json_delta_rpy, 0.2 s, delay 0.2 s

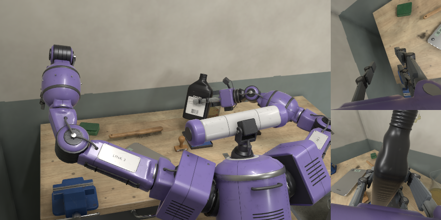R 738 -93 1094, 50 81 -32, 72 -59 -36, 55. L 603 562 1222, 27 20 -94, -12 -96 -24, 62. Camera -751 514 1991, 82 -24 -51, -26 -96 4

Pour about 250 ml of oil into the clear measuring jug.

{"right": {"position": {"x": -24.3, "y": 38.8, "z": 3.3}, "rotation": {"roll": -1.5, "pitch": -2.0, "yaw": 1.6}, "grip": 0.38}, "left": {"position": {"x": 0.0, "y": -0.1, "z": 0.0}}}
